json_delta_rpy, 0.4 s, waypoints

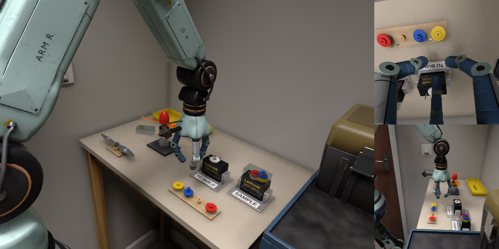R 421 -10 92, 1 0 -100, 61 79 0, 33, tips 0 -25 146, 21 12 146, -21 12 146. Base. Camera -65 -407 510, 68 59 -44, 67 -74 5

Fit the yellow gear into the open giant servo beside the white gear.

{"arm": {"position": {"x": -39.3, "y": 7.4, "z": -42.0}, "rotation": {"roll": 0.0, "pitch": 0.2, "yaw": -5.3}, "thumb": {"thumb_x": 0.0, "thumb_y": 0.1, "thumb_z": 0.0}, "index": {"index_x": 0.1, "index_y": -0.3, "index_z": -0.2}, "middle": {"middle_x": -0.2, "middle_y": 0.0, "middle_z": 0.0}}, "base": {"forward": -0.6, "left": 0.1, "turn_left": 0.0}}
